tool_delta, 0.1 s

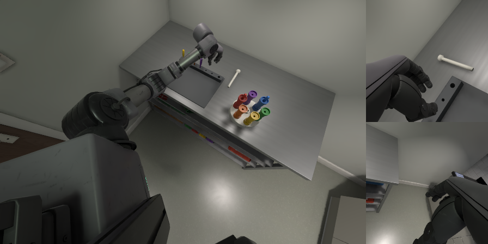R 444 388 -297, 0 100 0, 93 0 36, 96, tips 15 -12 123, 26 105 124, 5 106 125, -16 106 122, -40 102 103. L 187 585 625, 0 100 1, -85 1 -53, 29, tips 14 -25 124, 22 -69 126, 5 -69 125, -11 -40 66, -27 -38 59. Base. Head 69 69. Camera 1613, 0 93 36, 100 0 0

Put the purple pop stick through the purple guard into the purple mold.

R500500500500500500500 L449501508500500494501t500500500i500500500m500500500r500499499l500500500 B500500500
